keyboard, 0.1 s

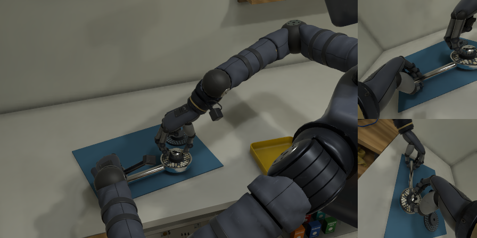R -3 859 1049, 0 100 0, -99 0 -13, 39, tips 15 20 124, 24 74 125, 6 74 125, -10 40 66, -21 39 60. L -146 901 973, 19 91 38, 46 26 -85, 18, tips 15 -28 125, 21 -60 126, 4 -63 125, -13 -60 122, -28 -61 109. Base. Camera 926, 0 58 81, 100 0 0

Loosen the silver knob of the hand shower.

R> f2 L> x18 thumb 1 -12 -5 index -1 6 -3 middle 0 3 -1 ring 0 3 0
